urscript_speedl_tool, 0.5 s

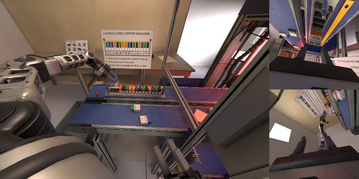R 90 318 111, -41 -26 88, -47 88 4, 57. L -140 337 552, 70 71 -4, 6 0 100, 43. Base. Head 36 38. Camera 1372, 0 61 79, 100 0 0

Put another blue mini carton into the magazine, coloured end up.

speedl(in_tool([0.000, 0.000, 0.000, 0.00, 0.00, 0.00]), a=5) # right
rq_move(123) # right
speedl(in_tool([0.017, 0.002, 0.014, -0.01, -0.01, -0.01]), a=5) # left
rq_move(166) # left
set_base([0.000, 0.000, 0.000])
set_head([0.00, 0.00])
